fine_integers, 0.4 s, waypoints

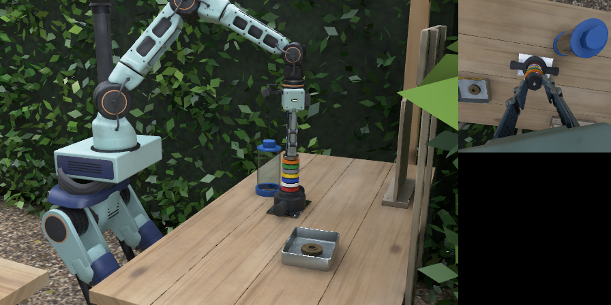R 535 186 960, -1 0 -100, -33 95 0, 38. Base. Camera 877 -1240 1344, -34 90 -26, 93 35 -1
53530,18640,96034,5179,-30924,39,3781,0,0,0

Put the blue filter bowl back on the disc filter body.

53523,18640,96580,5046,-30954,3,5206,-9,-2,1
